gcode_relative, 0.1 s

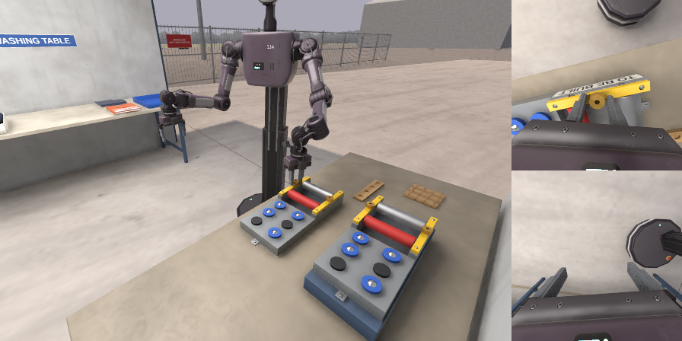R 490 -393 166, 0 0 -100, -93 38 0, 110. L 567 307 80, 0 0 -100, -73 69 0, 36. Base. Camera 1457 475 619, -81 -33 -48, -37 93 0

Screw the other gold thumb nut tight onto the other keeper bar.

T2 G91 G1 X-0.7 Y0.2 Z-0.2 A-0.4 B0.2 C11.7 S36.0
